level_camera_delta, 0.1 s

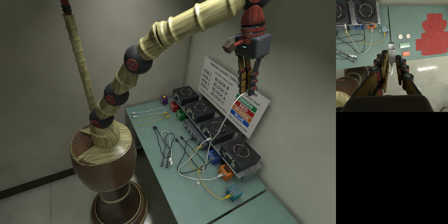R 297 314 507, 27 96 -9, 39 -19 -90, 15. Base. Camera 1164, 4 65 76, 100 -7 0

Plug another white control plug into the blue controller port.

R499500500500500500485 B500500500
